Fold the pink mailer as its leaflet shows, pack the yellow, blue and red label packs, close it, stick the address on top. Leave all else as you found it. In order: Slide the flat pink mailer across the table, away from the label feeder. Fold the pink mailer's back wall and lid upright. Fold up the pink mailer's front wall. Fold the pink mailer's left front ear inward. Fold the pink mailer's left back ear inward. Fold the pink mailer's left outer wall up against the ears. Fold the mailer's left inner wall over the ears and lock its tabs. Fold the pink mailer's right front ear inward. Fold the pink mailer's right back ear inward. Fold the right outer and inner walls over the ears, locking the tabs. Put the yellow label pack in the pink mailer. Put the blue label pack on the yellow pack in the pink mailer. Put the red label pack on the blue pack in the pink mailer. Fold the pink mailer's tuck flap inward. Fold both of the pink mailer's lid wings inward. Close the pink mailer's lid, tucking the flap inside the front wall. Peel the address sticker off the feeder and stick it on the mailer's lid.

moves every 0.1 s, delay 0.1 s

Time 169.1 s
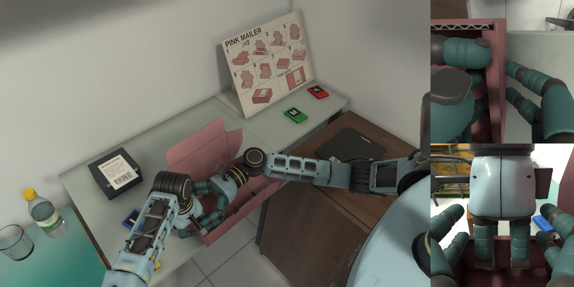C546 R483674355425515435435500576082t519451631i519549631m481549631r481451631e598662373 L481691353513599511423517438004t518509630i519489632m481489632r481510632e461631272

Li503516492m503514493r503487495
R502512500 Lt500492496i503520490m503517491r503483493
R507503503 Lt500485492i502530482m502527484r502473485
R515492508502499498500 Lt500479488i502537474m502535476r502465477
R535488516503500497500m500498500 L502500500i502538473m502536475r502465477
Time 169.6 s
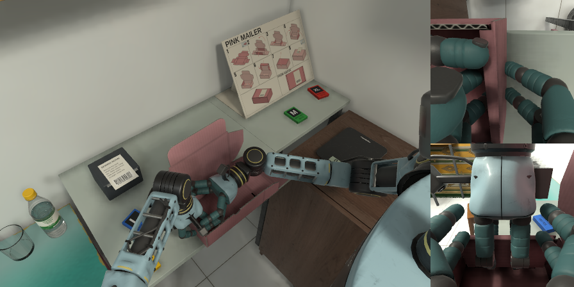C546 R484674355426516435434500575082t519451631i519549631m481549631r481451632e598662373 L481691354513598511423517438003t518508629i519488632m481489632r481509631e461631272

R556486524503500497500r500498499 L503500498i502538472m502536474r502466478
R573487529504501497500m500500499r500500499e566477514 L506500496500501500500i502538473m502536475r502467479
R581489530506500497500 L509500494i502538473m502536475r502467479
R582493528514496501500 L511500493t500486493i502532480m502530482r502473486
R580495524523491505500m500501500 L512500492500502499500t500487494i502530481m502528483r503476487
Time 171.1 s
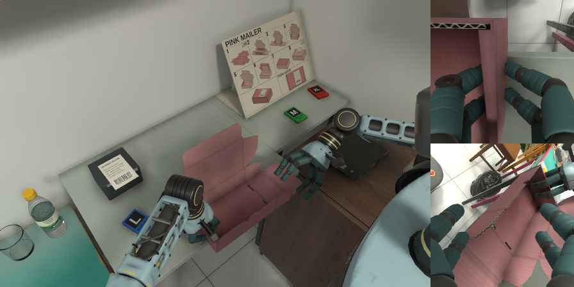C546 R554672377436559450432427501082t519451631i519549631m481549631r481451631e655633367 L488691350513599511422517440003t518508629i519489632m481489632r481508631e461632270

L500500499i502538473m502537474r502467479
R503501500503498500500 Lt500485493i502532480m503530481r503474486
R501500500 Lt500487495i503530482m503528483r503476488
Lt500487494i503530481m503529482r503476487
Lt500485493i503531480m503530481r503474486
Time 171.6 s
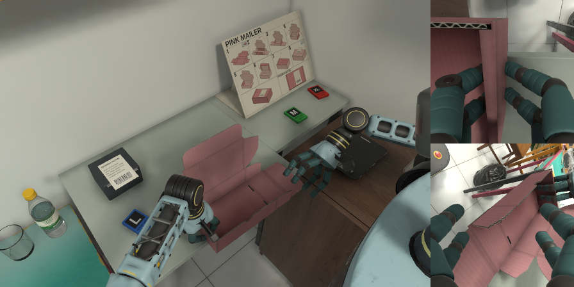C546 R557673378438561452433426494082t519451631i519549631m481549631r481451631e657633365 L488691350513599511422517440003t518508630i519489632m481489632r481508631e461632270

Rt500506500i500494500m500493500r500506500 Lt500486494i503530482m503529483r503476488
R501500497501499501500t500513500i500488500m500487500r500512500 L499500499500499499500i503530482m503529483r503476488
R502500495503497501500i500488500r500512500 L498500499500497499500i503530482m503529483r503476488
R502501493504496502500t500512500i500488500m500488500r500512500 L497501499500496499500i503530481m503529482r503476487
R503501493505496502500t500512500i500488500m500488500r500512500 L497501499500496500500i503530481m503529482r503476487
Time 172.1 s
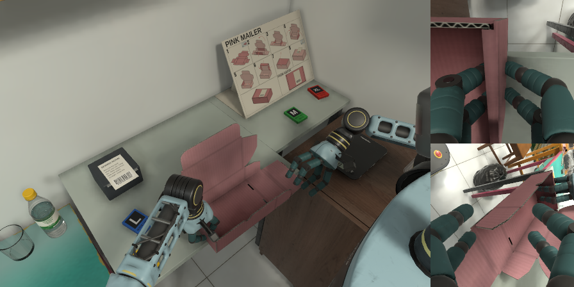C546 R557673377438562452433426492061t519462631i519539631m481538631r481461631e657634364 L488691350514598511423517439003t518508630i519489632m481489632r481508632e461632270

R503501493505496502500t500512500i500488500m500488500r500512500 L497501499500497500500t500485492i503531480m503530481r503474486
R503501493505496502500t500512500i500488500m500488500r500512500 Lt500483491i503534477m503533478r503471483
R503501493505495501500t500512500i500488500m500488500r500512500 Lt500481489i502536474m502536475r503468480
R502501493505495501500t500512500i500488500m500488500r500512500 Lt500480489i502538472m502537473r503467479
R503501493504495502500t500505500i500489500m500489500r500511500 Li502538472m502537473r503467479
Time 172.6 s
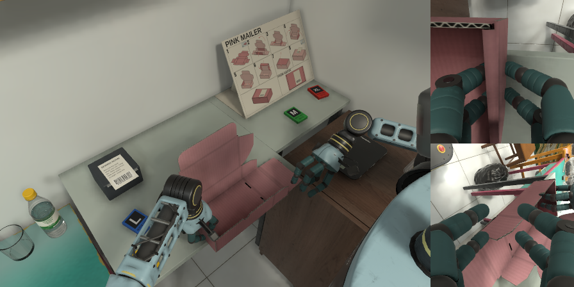C546 R558674375439563452436425483026t519480631i519523631m481522631r481477631e658634362 L487691350513598511424517437003t518508630i519489632m481489632r481508631e461632270

R503501493504496502500t500505500i500495500m500495500r500505500 Li502538472m502537473r503467479
R502501494t500501500i500498500r500502500 Li502538472m502537473r503467479
R501501496502498501500t500505499i500495498m500495498r500506498 Li502538472m502537473r503467479
R500500498t500501500i500499500m500499500r500501500 Li502538472m502537473r503468479
Rt500504499i500494498m500494498r500506498 Li502538472m502537473r503468479
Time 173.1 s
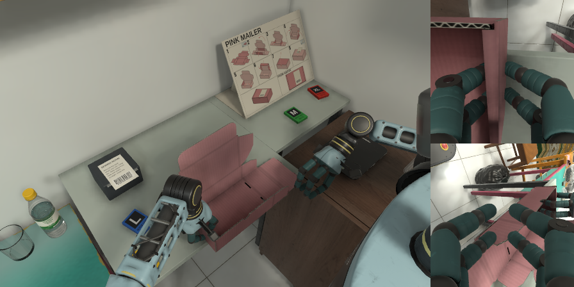C546 R559674373440564452438425477011t519487631i519514631m481513631r481486631e658635360 L487691350513598511424517437003t518508630i519489632m481489632r481508631e461632270

Rt500499500i500501500m500501500r500499500 Li502538472m502537473r503468479
Ri500500501m500501501r500500501 Li502538472m502537473r503468480
Ri500501501m500502501 Lt500485493i502530481m502530482r502475486
L500500499t500495498i501511495m501511495r501491496
R500500498 Lt500501500i500499500m500499500r500501500
Lt500503500i500497500m500497500r500503500
Lt500505500i500496500m500496500r500505500
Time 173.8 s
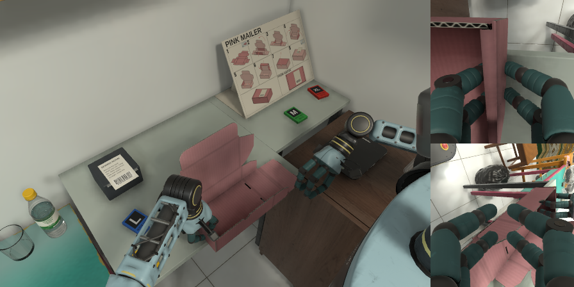C546 R559674373440564452439425477010t519487631i519513631m481513631r481487631e658635360 L487691350513598511424517437006t518509630i519487632m481487632r481509631e461632270

Lt500519500i500484498m500484498r500520499
L501500499t501529501i500473498m500471497r500531499
Lt501534501i500467498m500467498r500535499
Li500476499m500477499
Lm500488500
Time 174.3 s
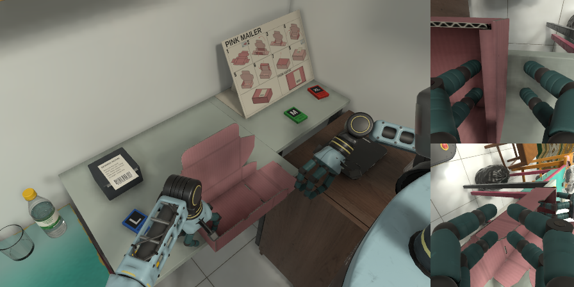C546 R559674373440564452439425477010t519487631i519513631m481513631r481487631e658635360 L487691350513598511425517437056t518536631i519464631m481463631r481535631e461632270

Li500495500r500506500
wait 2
R500500499
hold
L500499500
R500501498
L501499500
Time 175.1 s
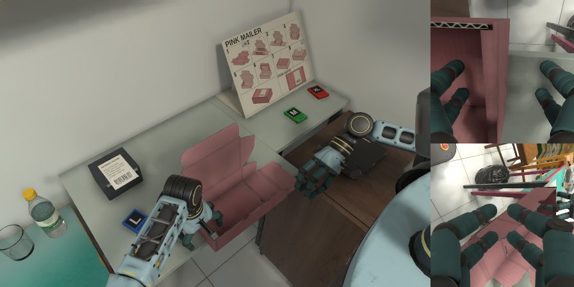C546 R559675373440564452439425477010t519487631i519513631m481513631r481487631e658635360 L487691351513598511425517437082t519549631i519451631m481451631r481549631e461632270

R501502497501500500500 L501500500500500501500
R502506496503497501500 L502499502497500505500
R503513494505494502500 L504499505493500509500
R504519492507492503500e500499500 L506499508490500513500
R505523491508491504500 L508499511489500514500
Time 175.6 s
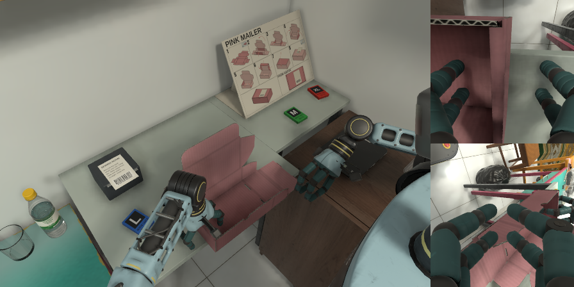C546 R560678372441565452441425471010t519487631i519513631m481513631r481487631e658635360 L488691352507600505424509436082t519549631i519451631m481451631r481549631e463631276

R505524490509490504500 L510502511490500512500
R505524490509490504500 L511506511493500509500
R504518492 L509512508
R502510495504496501500 L506515504
L503513501
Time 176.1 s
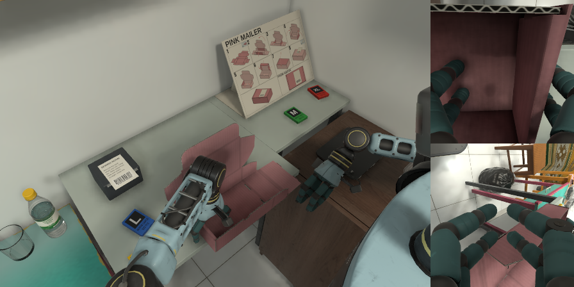C546 R562686369443566452449425458010t519487631i519513631m481513631r481487631e659635359 L491693356496600496423494436082t519549631i519451631m481451631r481549631e468630286

hold
hold
Li500498501m500497501
Li500497501
Lm500496501
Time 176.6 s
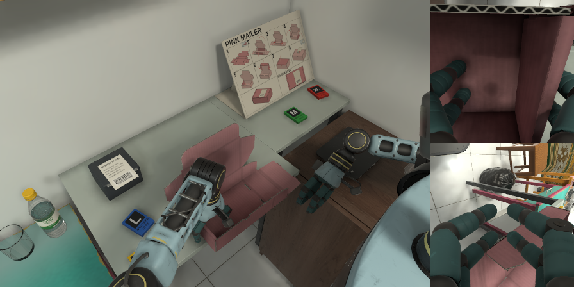C546 R562686369443567452449426457010t519487631i519513631m481513631r481487631e658635359 L492693356497600498423497436080t519549631i519453630m481453631r481549631e469631286

Li500496501m500495501
Li500495501
R499500501 Lm500494501
R499500502 Li500495501
Li500494501m500494500
Lm500493500
Li500494500
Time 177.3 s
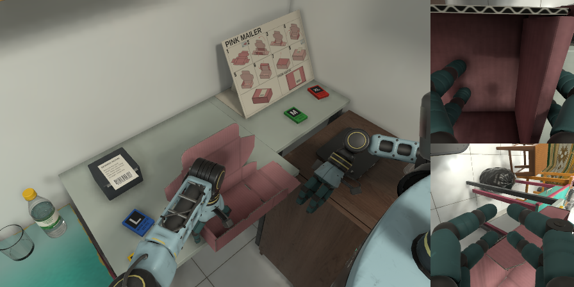C546 R562686369443567452449426457010t519487631i519513631m481513631r481487631e658636359 L491693356498600499423497436080t519549631i519453631m481453632r481549631e468631285

Lm500493499
Li500493500m500492499
hold
R494503505 L502511500i500493500
R482507511500502500500 L501514499m500500499
R471509520 L501515499i500492500m500504500
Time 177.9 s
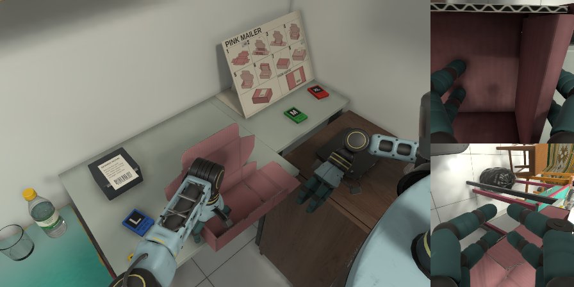C546 R561687369443567452449426457010t519487631i519513631m481513631r481487631e658636359 L491693356498600498423497436080t519549631i519453631m481446631r481549631e468631285

R465507529 Li500491500m500505500
R461503534
R459500536 Li500490500
R456498533 Lm500503501
R453497528 Lm500504501
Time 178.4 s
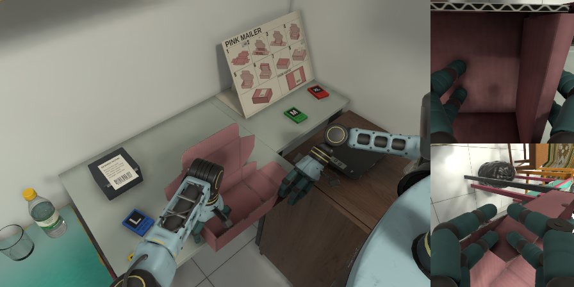C546 R549689378443567452448426458010t519487631i519513631m481513631r481487631e648639372 L492694356499600499423499436080t519549631i519453631m481449630r481549631e468631285

R451496516 Li500489500
R450496500
R458497483498501499500 Li500488500m500505501
R470498468495501496500
R487487471 Li500487500m500506501
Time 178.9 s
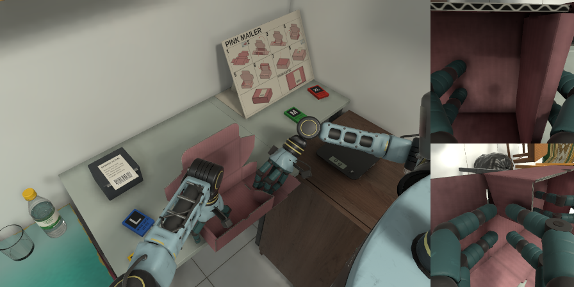C546 R531688383443567452448426458008t519487631i519511630m481513631r481487631e632648379 L492694356499600499423499436080t519549631i519453631m481449631r481549631e468631285

R501466490500501500500i500503501
R517458517503500504500 Li500486500m500507501
R531466541502500506500i500503501
R539483558500500507500i500501500 Lm500508501
R541496569499500507500 Li500486500
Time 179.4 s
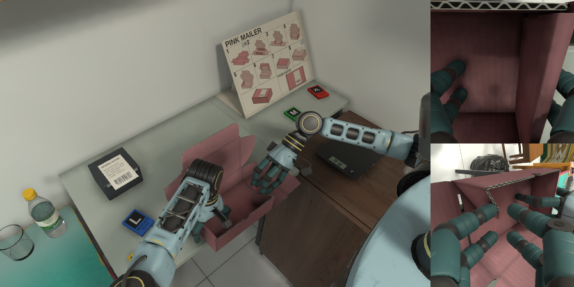C546 R531677381442567452447425459011t519487631i519513631m481513631r481487631e634644381 L491694356500600499423499436081t519549631i519452631m481449631r481549631e468631285

R529506574502500508500i500499500 Lm500507501
R509514575506499510500 Li500485500
R486520571511499511500
R467524564514500512500
R455525546513500510500 Li500484499m500503501
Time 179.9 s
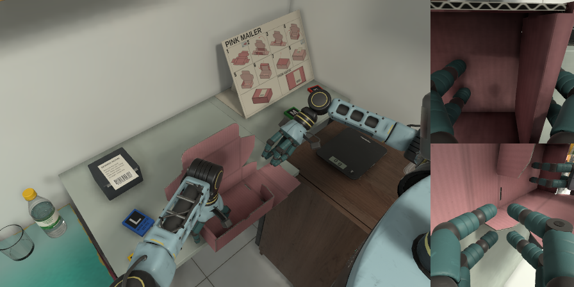C546 R539679408435561454457421456010t519487631i519513631m481513631r481487631e631644382 L491693356500600499423499436080t519549631i519452632m481453631r481549631e468631285

R449523520510501507500 Li500484498
R455517502 Lm500502501
R469510496 Lm500501500
R485505497
Li500484497m500501500
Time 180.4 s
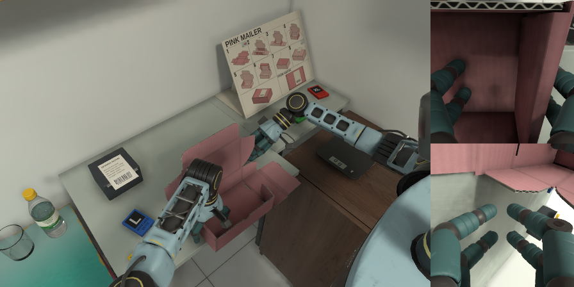C546 R522686417430559461464423447010t519487631i519513631m481513631r481487631e615650384 L491693356500600499423499436081t519549631i519452632m481453632r481549631e468631285

Lm500501500
Lm500500501
Lm500499500
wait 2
R501502503 Lm500499500
hold
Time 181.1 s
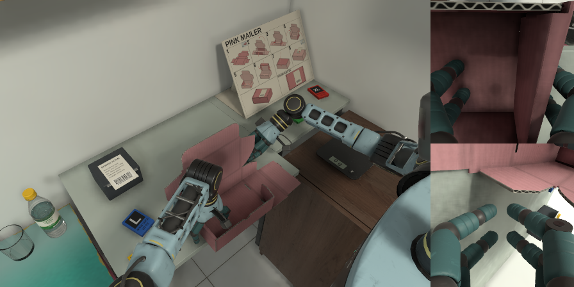C546 R521687416429560462464424447010t519487631i519513631m481513631r481487631e614651384 L491693356499600499423499436082t519549631i519451631m481452631r481549631e468631285

Lm500498501
R501502502
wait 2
Lm500497500
R502501499 Li500486497
R508502488498500499500 L502514500
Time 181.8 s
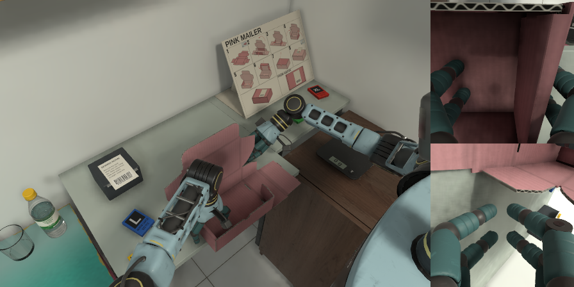C546 R521687416429560462464423447010t519487631i519513631m481513631r481487631e614651384 L491693356499600499423499436082t519549631i519450631m481453631r481549631e468631285

R514502476496500497500 L501514499m500496501
R519503465494499495500 L500514498i500494499
R519503459493499494500 L498514497i500508502m500494502
R514503456493500492500e529494492 L498514497i500512502m500493502
R508503454494500491500 Lm500493502
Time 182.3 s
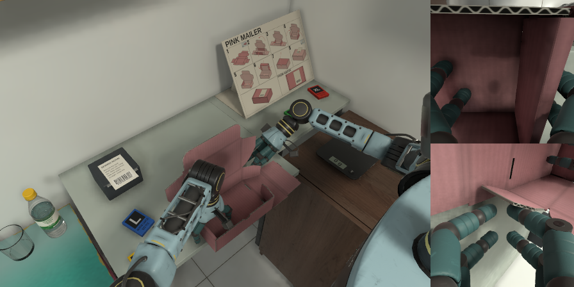C546 R526687408432561460461423450010t519487631i519513631m481513631r481487631e622651381 L491694356498600500423498436093t519549631i519440629m481453630r481549631e468631284

R498501455498500492500i500501500 Li500509501
R487500457501500495500 Li500510501m500493502
R474500463505500499500 Li500510501
R468497471506500502500 Li500510502
R476482483
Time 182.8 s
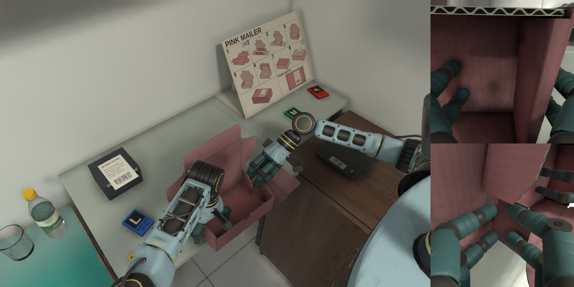C546 R526688391437566459453426452010t519487631i519513631m481510630r481487631e628650379 L491694356498600501423499436085t519549631i519448630m481452631r481549631e467631284

R493466495500500501500m500504502 Li500508501m500493501
R515459508493505498500m500504501
R533461519485510495500m500504501 Li500509501m500493501
R548472529476517492500m500501500
R558482534470523490500m500499500 Li500509502
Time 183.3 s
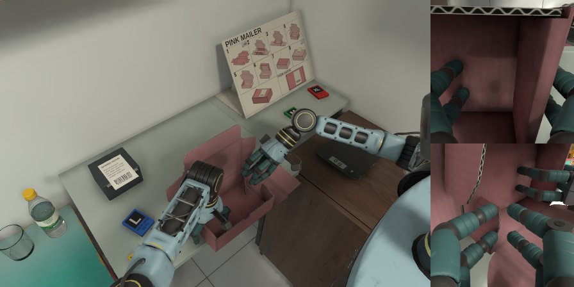C546 R524677388435566461451425455010t519487631i519513631m481514631r481487632e630647381 L491694356498600501423499436083t519549631i519450631m481451631r481549631e467631284

R561492532468527489500
R559499523468530488500
R554507510470532487500 Lm500492500
R548513497472534485500
R544519486473535484500
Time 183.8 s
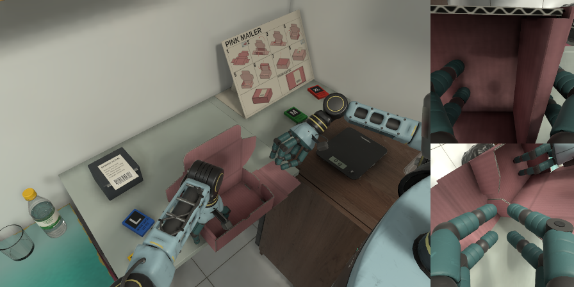C546 R548673398429559461432427512010t519487631i519513631m481513631r481487632e649637373 L491693356499600501423499436082t519549631i519451631m481452632r481549631e467631284

R541522479474536483500 Lm500491500
R539524475475536482500 Lm500491499
R538524473475536482500e522506438
R538525472476536481500e512515431 Li500509501m500491499
R536524474477534482500e504521428 Lm500491499
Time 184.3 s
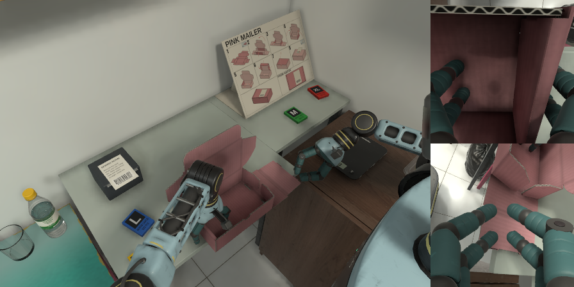C546 R562680391428564473436452559010t519487631i519513631m481513631r481487632e659637356 L491693356499600500424499436082t519549631i519450631m481452632r481549631e467631284

R526518481483526487500e498517446
R515511489489515492500e497510468
Lm500490499
R502503500
hold
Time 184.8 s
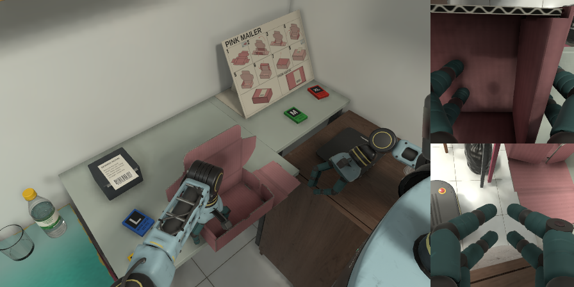C546 R572687384431570482453476585010t519487631i519513631m481513631r481487632e660643337 L491694356499600500424499435083t519549631i519450631m481451631r481549631e468631284

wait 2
Li500510501
R498501501 Li500510502
R497501501
hold
Li500511502
hold
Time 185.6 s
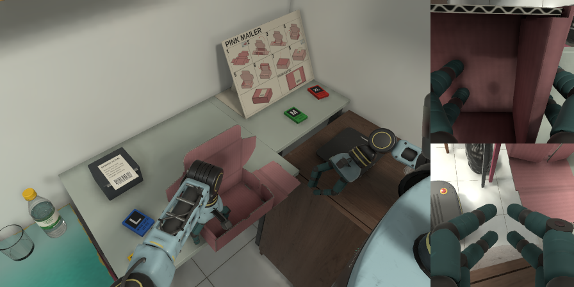C546 R572687384432571481453477585010t519487631i519513631m481513631r481487632e659643337 L491694356499600500424499435083t519549631i519450631m481451631r481549631e468631284

hold
R499517495507506499500t500488500i500512500m500512500r500488499e494509472 Lm500490499
R497533488513510499500t500476500i500524500m500524500r500476499e489512449
R495545485519514498500t500471500i500529500m500529500r500470500e485512436
R493549486522514497500e482508439 Li500511502m500489499
R491551489523512497500e479507446
